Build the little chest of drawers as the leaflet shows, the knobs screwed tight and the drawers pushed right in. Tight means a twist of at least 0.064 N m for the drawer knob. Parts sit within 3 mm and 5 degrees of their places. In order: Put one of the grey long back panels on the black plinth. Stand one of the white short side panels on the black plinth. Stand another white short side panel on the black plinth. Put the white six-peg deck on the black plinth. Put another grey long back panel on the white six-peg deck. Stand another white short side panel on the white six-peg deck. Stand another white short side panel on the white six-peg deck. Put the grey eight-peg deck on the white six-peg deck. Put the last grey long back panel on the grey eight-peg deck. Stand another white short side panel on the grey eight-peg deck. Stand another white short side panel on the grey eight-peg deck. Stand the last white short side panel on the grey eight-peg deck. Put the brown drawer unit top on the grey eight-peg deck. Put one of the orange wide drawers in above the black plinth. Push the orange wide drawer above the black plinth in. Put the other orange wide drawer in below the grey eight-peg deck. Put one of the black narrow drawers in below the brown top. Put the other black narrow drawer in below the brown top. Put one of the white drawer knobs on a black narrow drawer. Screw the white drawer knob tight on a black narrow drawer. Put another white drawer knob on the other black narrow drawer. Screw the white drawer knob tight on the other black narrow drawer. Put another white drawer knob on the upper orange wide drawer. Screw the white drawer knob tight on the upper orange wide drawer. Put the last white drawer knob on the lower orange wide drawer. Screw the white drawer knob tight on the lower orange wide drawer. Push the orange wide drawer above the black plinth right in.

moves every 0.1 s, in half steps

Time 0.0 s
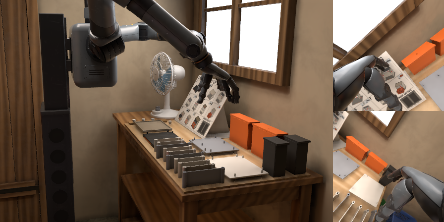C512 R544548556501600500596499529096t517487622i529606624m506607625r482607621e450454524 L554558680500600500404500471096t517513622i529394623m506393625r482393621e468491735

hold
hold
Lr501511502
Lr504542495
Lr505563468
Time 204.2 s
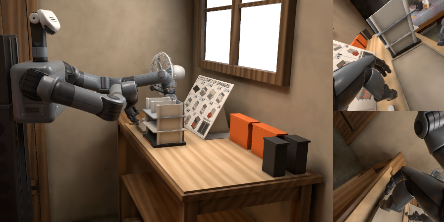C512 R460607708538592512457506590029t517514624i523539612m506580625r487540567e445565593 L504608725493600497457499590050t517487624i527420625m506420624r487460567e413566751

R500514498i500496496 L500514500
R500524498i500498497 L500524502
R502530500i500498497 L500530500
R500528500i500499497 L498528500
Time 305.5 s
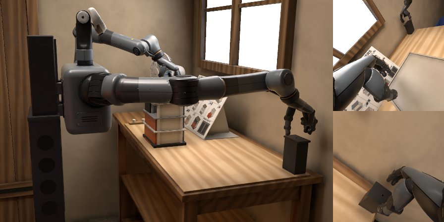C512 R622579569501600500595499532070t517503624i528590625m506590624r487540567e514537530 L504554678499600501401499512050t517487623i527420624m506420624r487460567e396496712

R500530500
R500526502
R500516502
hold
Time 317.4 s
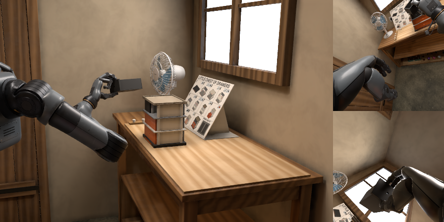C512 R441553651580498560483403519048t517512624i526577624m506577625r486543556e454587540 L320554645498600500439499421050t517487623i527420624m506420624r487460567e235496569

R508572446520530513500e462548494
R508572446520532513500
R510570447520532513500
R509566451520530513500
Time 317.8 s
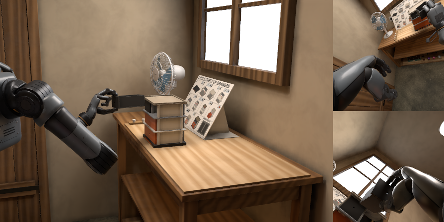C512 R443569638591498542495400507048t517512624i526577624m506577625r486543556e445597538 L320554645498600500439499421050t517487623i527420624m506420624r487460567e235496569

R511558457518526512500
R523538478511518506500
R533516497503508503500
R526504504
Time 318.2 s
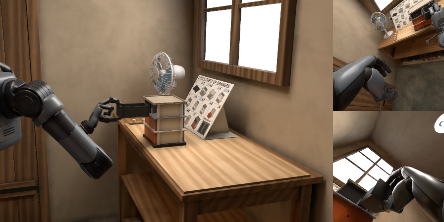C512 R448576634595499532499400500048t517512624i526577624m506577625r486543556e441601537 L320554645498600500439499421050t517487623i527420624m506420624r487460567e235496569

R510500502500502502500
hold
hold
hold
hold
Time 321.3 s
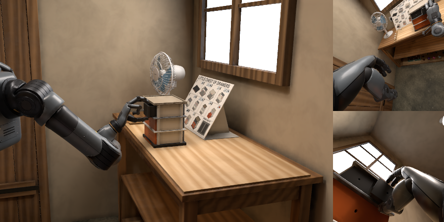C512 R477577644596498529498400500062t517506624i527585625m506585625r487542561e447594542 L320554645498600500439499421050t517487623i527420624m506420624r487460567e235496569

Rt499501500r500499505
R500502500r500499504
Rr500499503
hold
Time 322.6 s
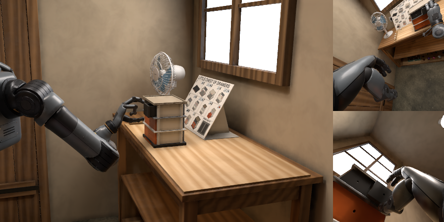C512 R472577642596498529498400500062t517507624i527586625m506586624r487540567e446595541 L320554645498600500439499421050t517487623i527420624m506420624r487460567e235496569

hold
R500500502487500495500t500503500i500498500m500497500
R498498500470502487500t500505500i500496500m500495500
R498498498451502479500t500505500i500496500m500495500
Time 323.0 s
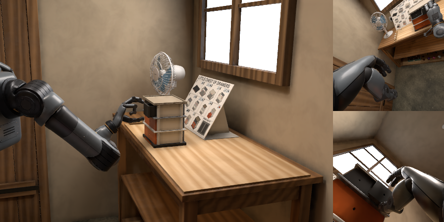C512 R472577642596497529494401511057t517509624i527584625m506583625r487540567e448594539 L320554645498600500439499421050t517487623i527420624m506420624r487460567e235496569

R500500498438502476500t500501500i500499500m500499500
R500500498432504473500t501507500i500497500m500497500r500500499
R500500498432504473500t500501500i500499500m500499500r500501500e540446458
R500500500432502473500t500507500i500496500m500496500r500500499
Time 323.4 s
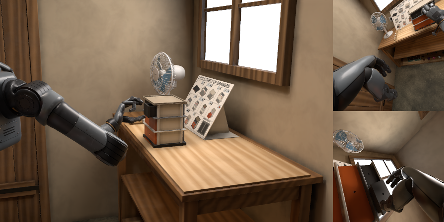C512 R472577642596493528477420556049t517515624i527581625m506580625r487540566e456585529 L320554645498600500439499421050t517487623i527420624m506420624r487460567e235496569

R498500500432502473500t500499500i500499500m500501500r500500501
R498498498432504473500m500501500
R500498498434504475500i500501500
R500498498444502477500e523442487
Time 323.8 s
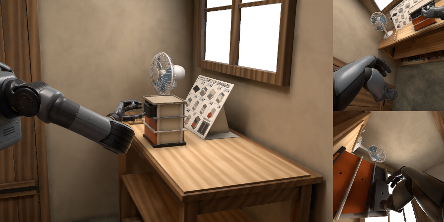C512 R472577642595489531467464587049t517514624i527579625m506580625r487540567e462573522 L320554645498600500439499421050t517487623i527420624m506420624r487460567e235496569

R502498498457502482500
R517498506475502491500
R532498511
R536500512
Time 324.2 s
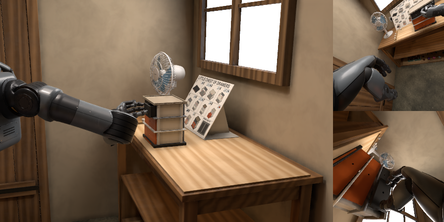C512 R475576643594487532466486593050t517514624i527580625m506580625r487540567e465565522 L320554645498600500439499421050t517487623i527420624m506420624r487460567e235496569

R529500508
R523500507
R517500506
R510500502
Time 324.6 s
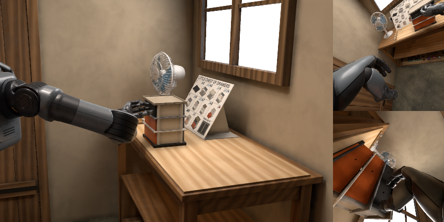C512 R481576645594488532466485593050t517514624i527580625m506580625r487540567e465565522 L320554645498600500439499421050t517487623i527420624m506420624r487460567e235496569

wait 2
R500500500
hold
R496500499
R475500492
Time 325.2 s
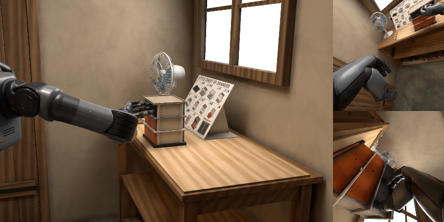C512 R481576645594488532466485593050t517514624i527580625m506580625r487540567e465565522 L320554645498600500439499421050t517487623i527420624m506420624r487460567e235496569

R452500483
R437498472
R426494463e498502489
R419492458
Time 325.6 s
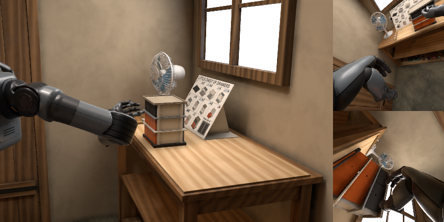C512 R468576639594488533466485593050t517514624i527580625m506580625r487540567e464566520 L320554645498600500439499421050t517487623i527420624m506420624r487460567e235496569

R420492456
R433494461
R453494471
R474498486
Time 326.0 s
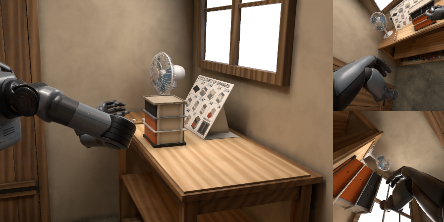C512 R453574631594488533466485593050t517514624i527580625m506580625r487540567e463569518 L320554645498600500439499421050t517487623i527420624m506420624r487460567e235496569

R493500496
hold
hold
B500500499
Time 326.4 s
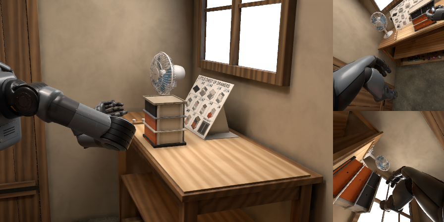C512 R452574630594488532466485593050t517514624i527580625m506580625r487540567e463570518 L320554645498600500439499421050t517487623i527420624m506420624r487460567e235496569

B503500494
B509500484
B516500470
R503504503 B523499459
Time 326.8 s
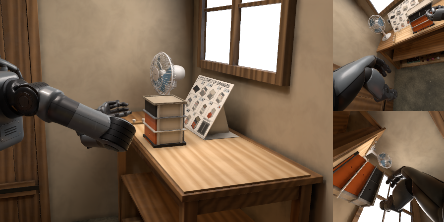C512 R460574628596487527472485595050t517514624i527580625m506580625r487540567e463570516 L328554650499600500434499425050t517487623i527420624m506420624r487460567e238496577

R504502501 L505502503 B528499449
B533498441
B537498434
R502502498 B540497428
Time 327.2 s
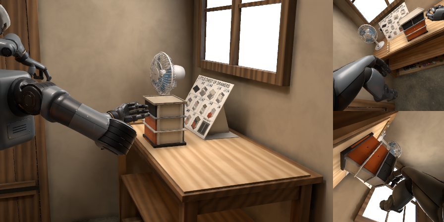C512 R482574617599488508490485598050t517514624i527580625m506580625r487540567e464569508 L357554664498600500421499438050t517487623i527420624m506420624r487460567e253496607

B542497425
B543497424
B544497424
B542497425
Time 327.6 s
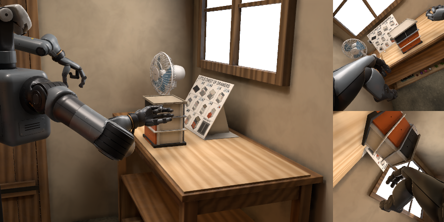C512 R503574601599488488510485598050t517514624i527580625m506580625r487540567e463569496 L390554673498600500410499456050t517487623i527420624m506420624r487460567e281496641

B540497427
B537497435
B534498442
B528498451
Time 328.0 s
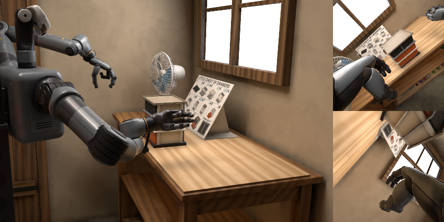C512 R523575579593488467532485594050t517514624i527580625m506580625r487540567e460569486 L429555674498600501403499477050t517487623i527420624m506420624r487460567e312496666

R498498502 B522499461
B517499471
L496498499 B510499483
R498498502
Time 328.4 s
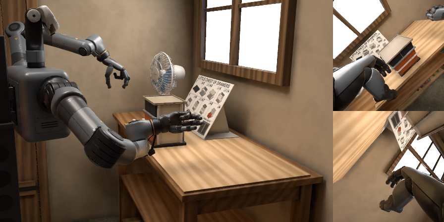C512 R528575571591488459539485591050t517514624i527580625m506580625r487540567e459569482 L442555673498600501401498484050t517487623i527420624m506420624r487460567e327496675

L496498501
hold
hold
hold
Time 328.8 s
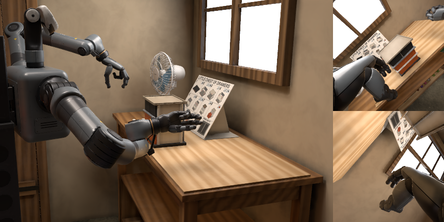C512 R527574572591488460539485591050t517514624i527580625m506580625r487540567e459570483 L441554673499600501401499484050t517487623i527420624m506420624r487460567e327496675

B500500500
L500494508500500498500
L502482527501496494500
L505470554500494490500
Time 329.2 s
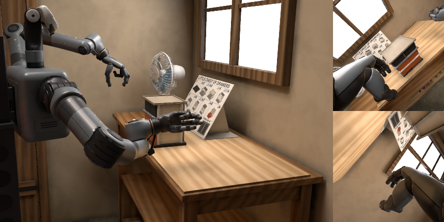C512 R528574571591488460539485591050t517514624i527580625m506580625r487540567e459570483 L441552677502600502402502482050t517487623i527420624m506420624r487460567e326497676

L505462579501492484500
L500460602502488482500
L493464623500486482500
L490478639500484482500
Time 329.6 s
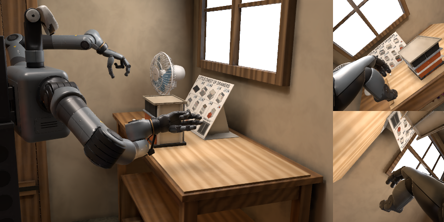C512 R528574571591488460538485591050t517514624i527580625m506580625r487540567e459570483 L441544701515599502405515473050t517487623i527420624m506420624r487460567e322509683

L488502647499482485500e497584542
L491530645498484491500e509584541
L498558633497488495500e522594542
L505588616498490502500e538598541
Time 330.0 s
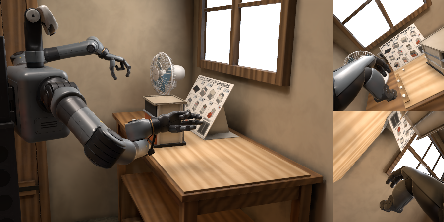C512 R527574572591488460538485591050t517514624i527580625m506580625r487540567e459570483 L439550728521598501409520464050t517487623i527420624m506420624r487460567e323529693

L518608594496494507500e552594536
L532618568497498514500e565582531
L542620542500502516500e571572524
L547610520502506517500e564558514
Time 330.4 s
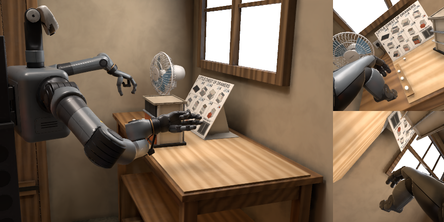C512 R528574572591488460538485591050t517514624i527580625m506580625r487540567e459570483 L444575744512599499408510462050t517487623i527420624m506420624r487460567e337548699

L544596504502508517500e565548510
L540578496505508515500
L532558493505508513500
L520536494
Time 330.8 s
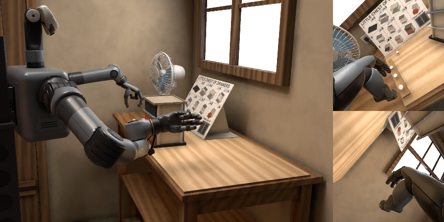C512 R528574572591488460539485591050t517514624i527580625m506580625r487540567e459570483 L453594743499600500405499468050t517487623i527420624m506420624r487460567e349556701

L509516496502502502500
hold
hold
hold
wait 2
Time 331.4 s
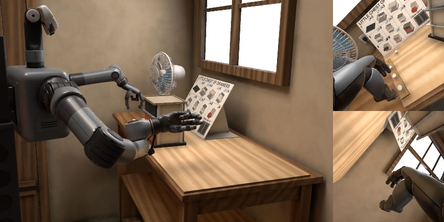C512 R528574572591488460539485591050t517514624i527580625m506580625r487540567e459570483 L454595743499600500405499469050t517487623i527420624m506420624r487460567e350557700

L500518500t500495500i500505500m500505500
L500538502500500502500
L498544502t500495500i500505500m500505500
L498536500t500496500i500504500m500505500
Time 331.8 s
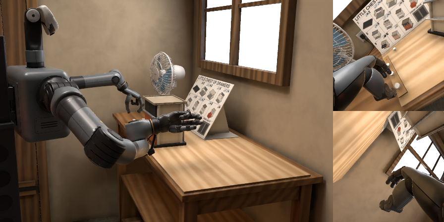C512 R528574572591488460539485591050t517514624i527580625m506580625r487540567e459570483 L453602743498600500405498468040t517482623i526425624m506426624r487460567e350559700

L500520498t500496500i500504500
hold
L500500500i500500501
Lt500493499i500503500m500504499r500500498
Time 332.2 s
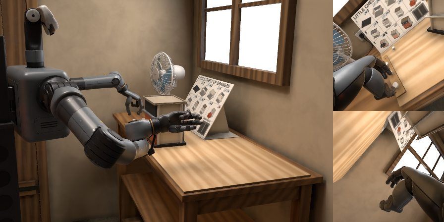C512 R528574572591488460539485591050t517514624i527580625m506580625r487540567e459570483 L453604743498600500405498469034t517478623i526428625m506429624r487460567e350560700

Lt500499500i500501500m500501500r500501500
L498510500t500494499i500504499m500503499r500500499
L498524500500498498500t500502500i500499500m500498500r500500501
L498532500m500498501
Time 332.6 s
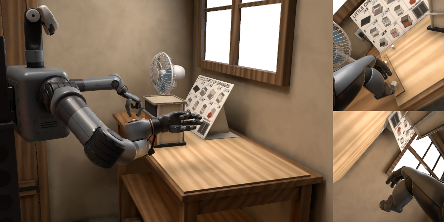C512 R528574572591488460539485591050t517514624i527580625m506580625r487540567e459570483 L453607743498600500405499468028t517475623i526430624m506430624r487460566e350561699

L500534500500500500500
L500532500
L500528498
L498516500
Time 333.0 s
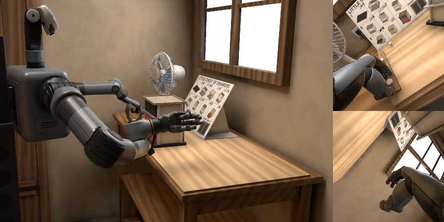C512 R528574572591488460539485591050t517514624i527580625m506580625r487540567e459570483 L453613743498600500405498468032t517477623i526429624m506429625r487460567e350564699

hold
L500500500
hold
Lt500498501i500502501m500503500
Lt500496501i500504501m500505500
Lt500496500i500505500m500506500
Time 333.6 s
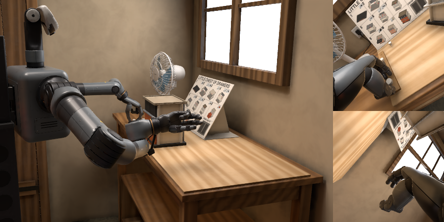C512 R528574572591488460539485591050t517514624i527580625m506580625r487540567e459570483 L453613743498600500405498468028t517476624i526430625m506432625r487460567e350564699

Lt500495500i499508499m500506500
Lt500495500i499508500m500506500
Li499506500m500506500
Lt500495500i499506500m500506500
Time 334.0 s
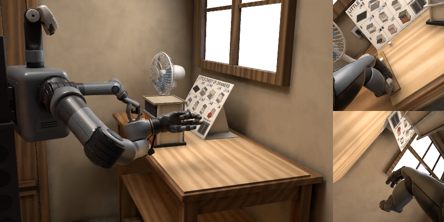C512 R527574571591488460539485591050t517514624i527580625m506580625r487540567e459570483 L453613743498600500405498468015t517471624i525438625m506439625r487460567e350564699

Lt500495500i499507500m500506500
Lt500499499i499507499m500500499
Lt500495498i500503498m500503498
Lt500489497i500504498m500505497r500500498
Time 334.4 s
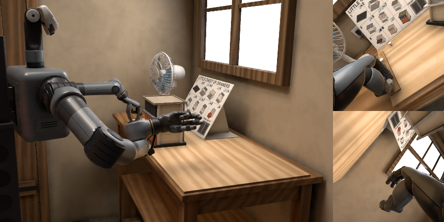C512 R528574572591488460539485591050t517514624i527580625m506580625r487540567e459570483 L453613743498600500405498468012t517471624i524443625m506441625r487460567e350564699

Lt501487497r500500497
L498496500t501488497r500500497
L496474499i500505498m500505498r500500497
L487456495502496500500t501490497m500506498r500500497
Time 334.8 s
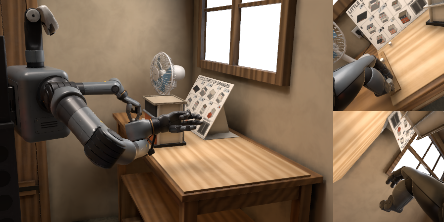C512 R528574572591488460539485591050t517514624i527580625m506580625r487540567e459570483 L453613743498600500405498468011t517469624i524442625m506441625r487460564e349563699

L456472478503486505500
L425500461504478509500t501489497i500506498r500500497
L413518450506474510500t501488497m500507497
L415526447507470508500t501486496i499507498r500499497
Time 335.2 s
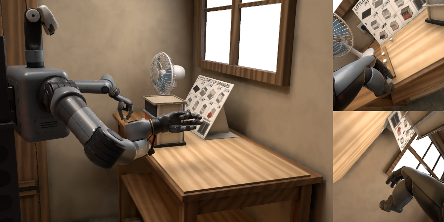C512 R527574572591488460539485591050t517514624i527580625m506580625r487540567e459570483 L439609736493600504411496455010t517469624i524442625m506442625r487460560e335558697

L436532439507468504500
L462534432511468496500r500499498
L483532429512468490500r500499499
L499526428512470484500e489542485
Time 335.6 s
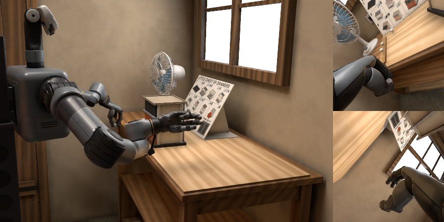C512 R528574572591488460539485591050t517514624i527580625m506580625r487540567e459570483 L430615724493599510423501437010t517469624i524442625m506442625r487459557e324558693

L512518427511472480500
L520512427511476476500
L524504427510478472500
L526496430509480469500
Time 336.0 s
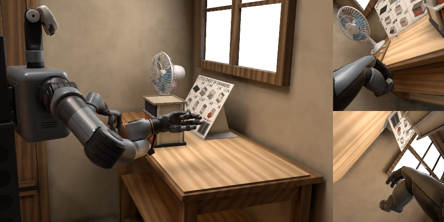C512 R528574572591488460539485591050t517514624i527580625m506580625r487540567e459570483 L433618709507598519438519424010t517469624i524442625m506442625r487458557e325572689

L523490431507482469500e516562475
L521482431505484468500e516556473
L521476433503488466500e513552470
L519474432504488464500e513550468
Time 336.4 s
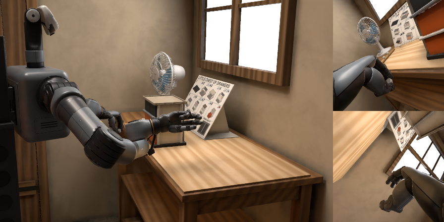C512 R528574572591488460539485591050t517514624i527580625m506580625r487540567e459570483 L439614692530592527458538418010t517469624i524442625m506442625r487458557e327585683

L517472434504490464500e515546468
L516468438501490466500e517544469
L515468440499492465500e519542469
L517466440500492463500e521538470
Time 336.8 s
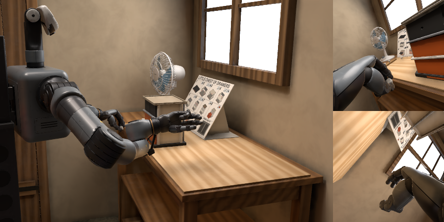C512 R528574572591488460539485591050t517514624i527580625m506580625r487540567e459570483 L443606678551580531476548416010t517469624i524442625m506442625r487458557e331595676

L516464444500494463500e523536468
L516462444498496463500e525534469
L518466447496496464500e527532471
L520464447496496464500e533528472
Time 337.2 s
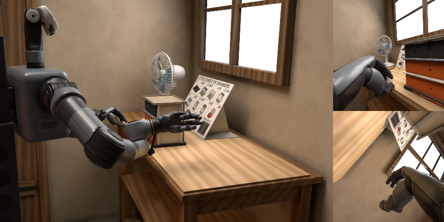C512 R528574572591488460539485591050t517514624i527580625m506580625r487540567e459570483 L448598666570563533494552415010t517469624i524442625m506442625r487458557e337602669

L523466452498496463500
L526468455498498463500
L528470455496498464500
L530470455496498464500t503486496r500499499
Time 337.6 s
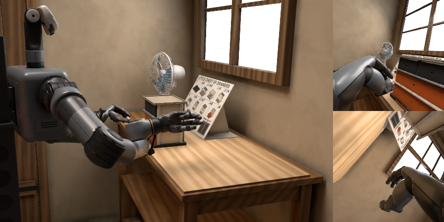C512 R528574572591488460539485591050t517514624i527580625m506580625r487540567e459570483 L453591657582545534509550414010t517469624i524442625m506442625r487458557e345608662

L534472458496498462500e549514480
L535474461496500462500e553510483
L535474461496500462500e554510479
L537474463496500464500t501490498i500506498m500505498
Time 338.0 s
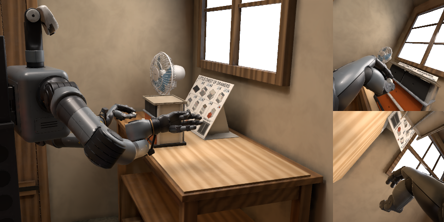C512 R528574572591488460539485591050t517514624i527580625m506580625r487540567e459570483 L462583647592518535525542413010t518468624i524442625m506442625r486457556e357611657

L541478472494500470500
L543484483497500477500
L544490497499500487500t500490497
L539496509
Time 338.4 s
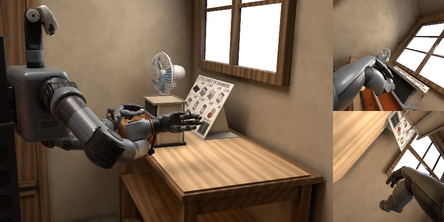C512 R528574571591488460539485591050t517514624i527580625m506580625r487540567e459570483 L471579643594502535532535412010t518469624i524442625m506442625r486457556e367611653

L523500509
L507500504500502500500
L500500500
hold
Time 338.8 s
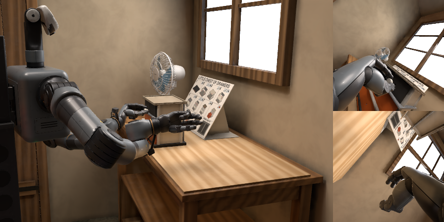C512 R528574572591488460539485591050t517514624i527580625m506580625r487540567e459570483 L474579644594502534532534412010t517469624i524442625m506442625r486457556e369611653

hold
hold
L507500504
L515500505
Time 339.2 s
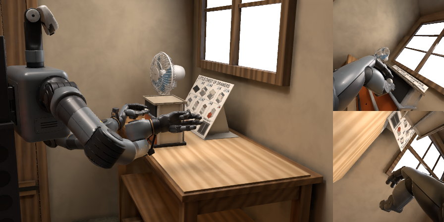C512 R528574572591488460539485591050t517514624i527580625m506580625r487540567e459570483 L475579644594502534532534412010t517469624i524442625m506442625r486457556e369611653

L515500505502498500500
L513500505
L509498504500500500500
L506498501
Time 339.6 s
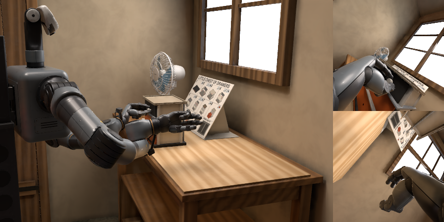C512 R528574572591488460539485591050t517514624i527580625m506580625r487540567e459570483 L478579646594502535532535412010t517469624i524442625m506442625r486457556e372611653

L504500501
L504500501
L503500503
L503500503504500501500
